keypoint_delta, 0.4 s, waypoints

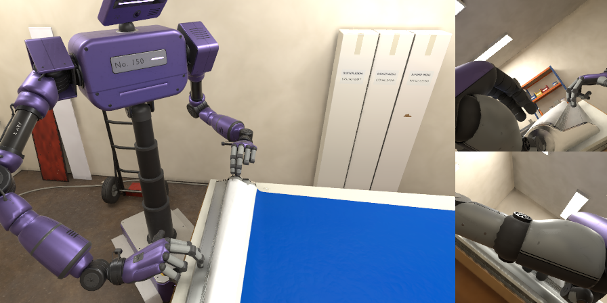R -144 933 732, 82 57 7, 56 -82 13, 74, tips 210 24 97, 38 124 220, 3 124 215, -16 59 116, -28 52 140. L 28 884 1258, -12 57 -81, 5 82 57, 52, tips 26 -65 218, 37 -143 220, 7 -144 219, -18 -75 98, -38 -74 89. Camera 1840, -1 51 86, 100 1 0

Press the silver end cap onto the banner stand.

R503519505495498502486528499t500500500i497486497m502483495r500498503l506503497 L500503493499496496500502501t501497499i500500500m500500500r500500499l501500500
